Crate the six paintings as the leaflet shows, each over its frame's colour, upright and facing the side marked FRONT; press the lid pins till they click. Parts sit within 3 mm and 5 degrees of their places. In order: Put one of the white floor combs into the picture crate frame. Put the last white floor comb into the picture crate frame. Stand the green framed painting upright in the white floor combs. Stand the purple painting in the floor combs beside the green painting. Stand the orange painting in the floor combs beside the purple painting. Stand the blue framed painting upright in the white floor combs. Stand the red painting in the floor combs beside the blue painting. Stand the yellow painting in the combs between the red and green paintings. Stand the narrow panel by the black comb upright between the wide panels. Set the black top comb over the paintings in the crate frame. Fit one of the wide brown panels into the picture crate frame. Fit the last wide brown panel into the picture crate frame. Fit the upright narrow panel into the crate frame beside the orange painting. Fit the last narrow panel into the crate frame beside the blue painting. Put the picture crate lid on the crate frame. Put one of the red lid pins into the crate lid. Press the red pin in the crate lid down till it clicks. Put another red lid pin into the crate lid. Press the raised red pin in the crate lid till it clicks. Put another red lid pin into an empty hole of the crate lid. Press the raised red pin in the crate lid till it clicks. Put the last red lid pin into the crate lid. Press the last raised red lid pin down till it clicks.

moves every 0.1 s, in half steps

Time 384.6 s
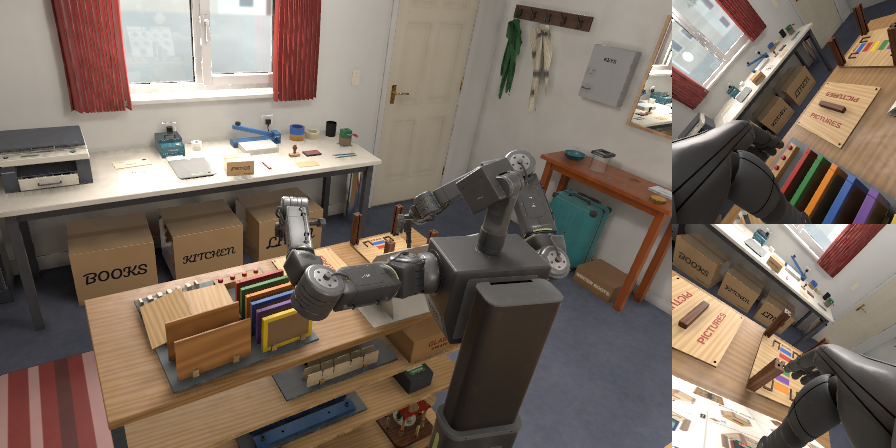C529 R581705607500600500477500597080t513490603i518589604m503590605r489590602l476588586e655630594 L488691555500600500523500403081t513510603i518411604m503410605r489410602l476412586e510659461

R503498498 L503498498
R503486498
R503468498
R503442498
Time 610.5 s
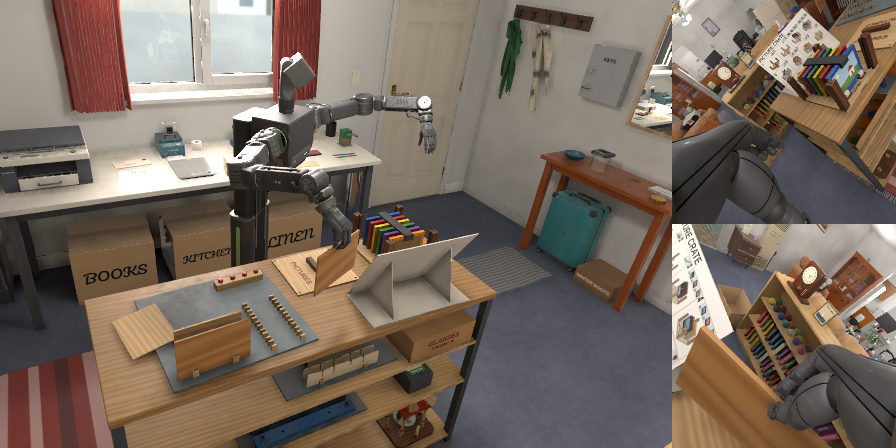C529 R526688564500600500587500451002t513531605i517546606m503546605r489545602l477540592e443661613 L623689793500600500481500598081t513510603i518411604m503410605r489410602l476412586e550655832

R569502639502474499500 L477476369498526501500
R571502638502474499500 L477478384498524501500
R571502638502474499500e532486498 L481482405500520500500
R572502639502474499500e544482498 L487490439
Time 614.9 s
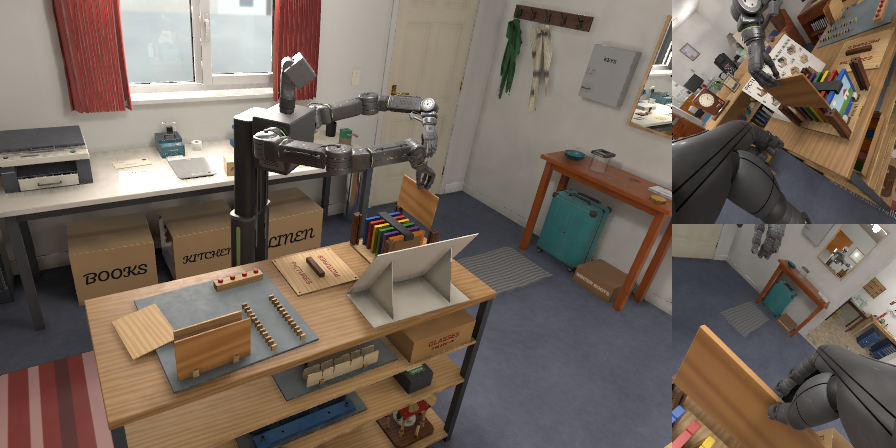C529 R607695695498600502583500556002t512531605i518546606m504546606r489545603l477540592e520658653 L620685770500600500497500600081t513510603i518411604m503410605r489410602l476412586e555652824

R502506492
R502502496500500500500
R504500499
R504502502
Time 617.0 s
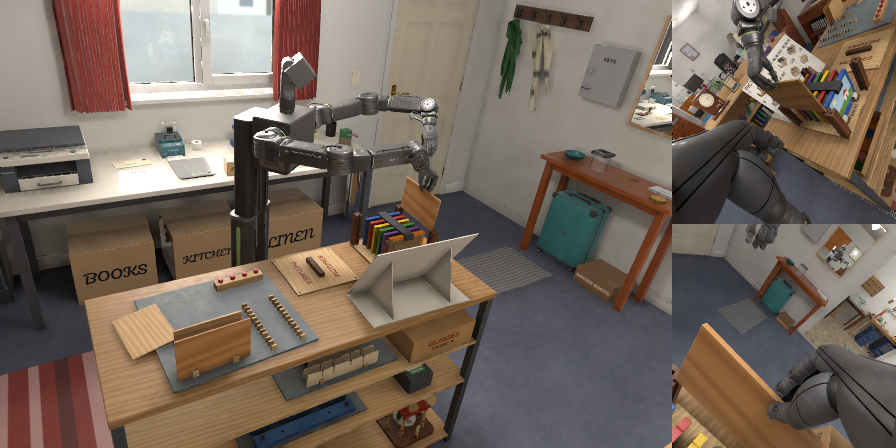C529 R609697693498600501583501556002t513531605i518546606m504546606r489544603l477540592e521660655 L620685770500600500497500600081t513510603i518411604m503410605r489410602l476412586e555652824

R494504499
R496506501
R496508501
R494508502499500498500
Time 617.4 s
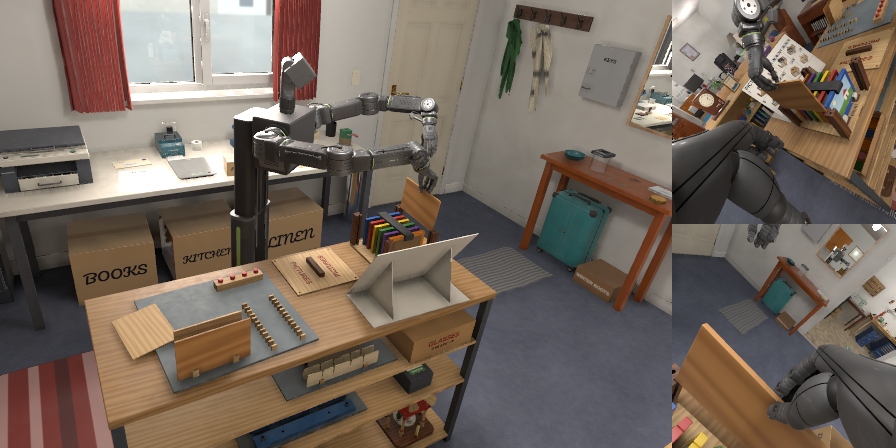C529 R609698693498600501583501556002t513531605i518546606m504546606r489544603l477540592e521660655 L620685770500600500497500600081t513510603i518411604m503410605r489410602l476412586e555652824

hold
hold
hold
R496500498
Re503488508
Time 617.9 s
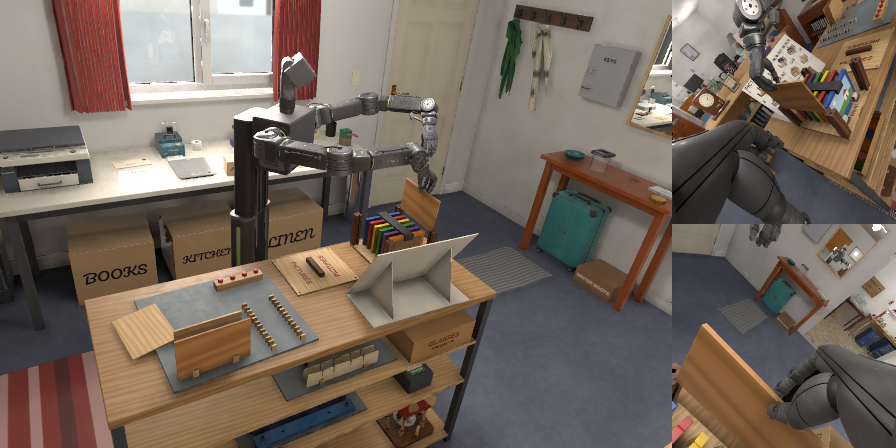C529 R609698693499600501583501556002t513531605i518546606m504546606r489544603l477540592e521660655 L620685770500600500497500600081t513510603i518411604m503410605r489410602l476412586e555652824

hold
hold
hold
Rm499499499r501497498
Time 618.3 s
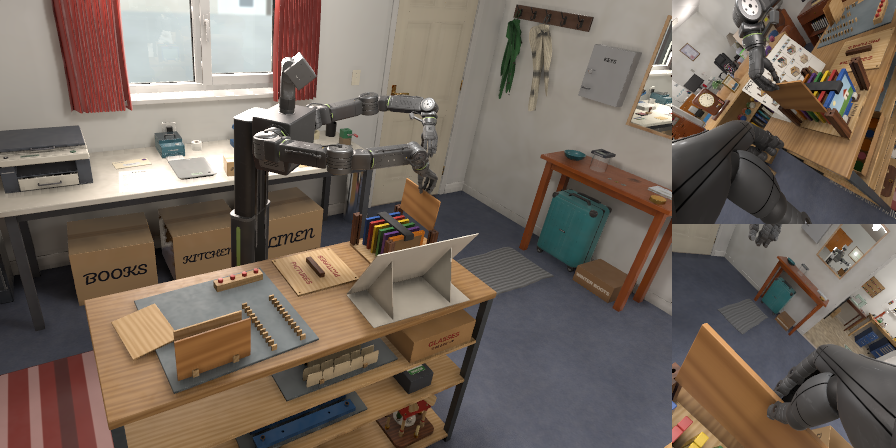C529 R609698693499600501583500556002t513531605i518546606m504546605r489544603l477540592e520659655 L620685770500600500497500600081t513510603i518411604m503410605r489410602l476412586e555652824

R494502499
R491512501498500497500
R488528503497500495500
R488556503496500493500
R488584503
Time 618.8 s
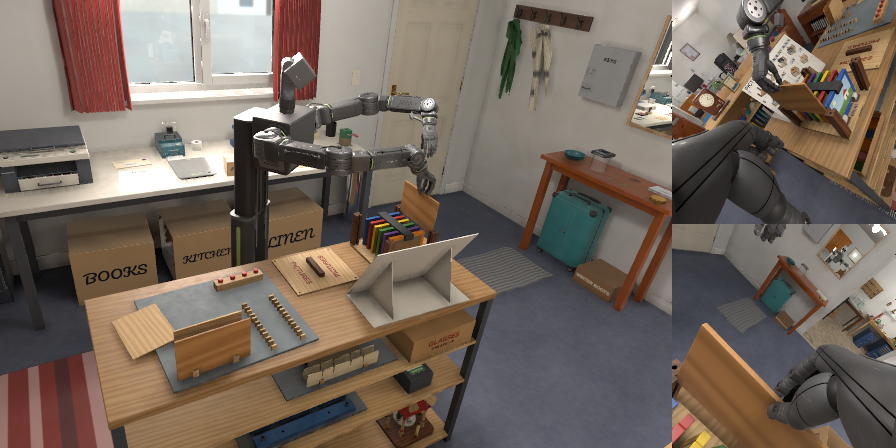C529 R608702694501600499582500557002t513531605i518546606m503546605r490544602l477540592e520660653 L620685770500600500497500600081t513510603i518411604m503410605r489410602l476412586e555652824

R491608501498498497500r500498499
R493620500 L496500498
R494612499
R494596499
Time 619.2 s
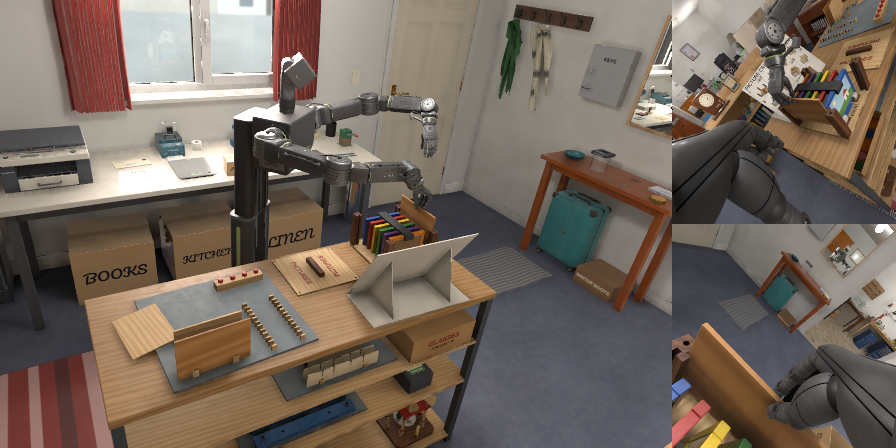C529 R608719694502600498582499557002t513531605i518546606m503546605r489544602l477540592e519670653 L620685770500600500497500600081t513510603i518411604m503410605r489410602l476412586e555652824

R494572499e499532510
R494556499e502522511
R494542499
R494530499
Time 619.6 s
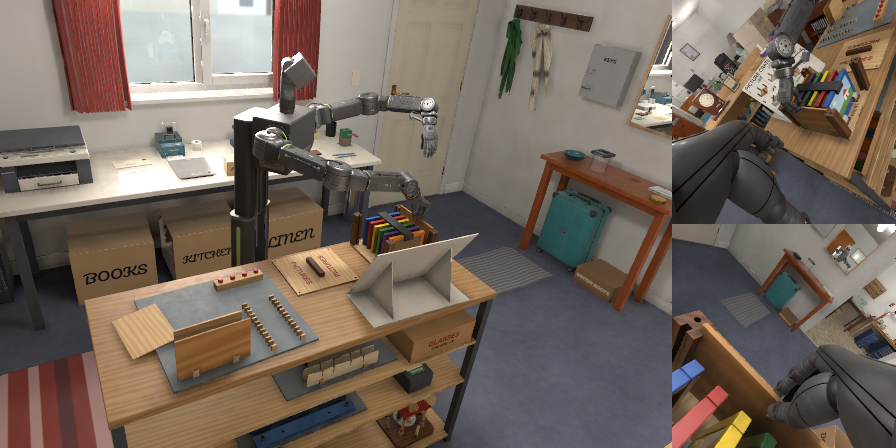C529 R608730694502600498582499557002t513532605i518546606m503546605r489544602l477540592e520675654 L620685770500600500497500600081t513510603i518411604m503410605r489410602l476412586e555652824

R496518498
hold
hold
R496502501
